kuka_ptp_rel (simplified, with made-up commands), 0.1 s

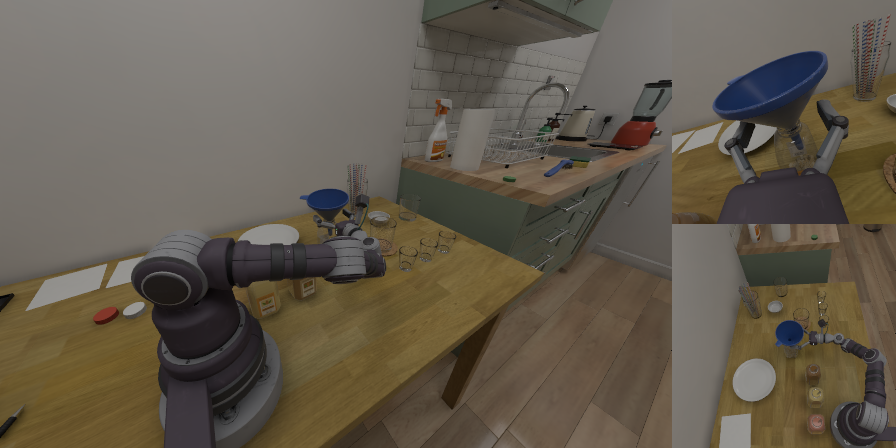R joints 21 93 45 66 -53 34 -73, 322 226 886, 6 100 0, 100 -6 0, 78. Camera 47 -262 1155, 45 76 -47, 86 -51 0

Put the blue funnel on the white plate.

PTP_REL {A1 -0.05, A2 0.03, A3 -0.14, A4 0.24, A5 0.00, A6 -0.23, A7 -0.22}
